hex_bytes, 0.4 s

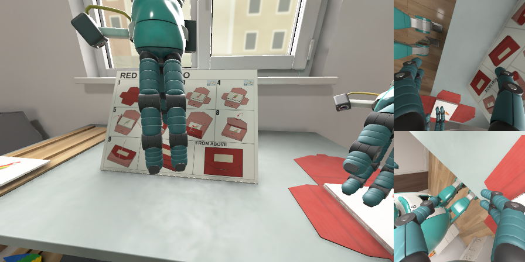R 210 119 150, -62 73 -30, 66 68 31, 80, tips 0 -49 146, 12 48 147, -12 48 147. L -43 68 190, 0 100 -1, -20 1 98, 126, tips 0 78 144, 12 -77 145, -12 -77 145. Base. Head 0 20. Camera 968, 0 34 94, 100 0 0

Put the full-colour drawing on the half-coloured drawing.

8008008008008008005C58008008008008008008008008008648238028008008000008008008008008008008008008008028007FB800800
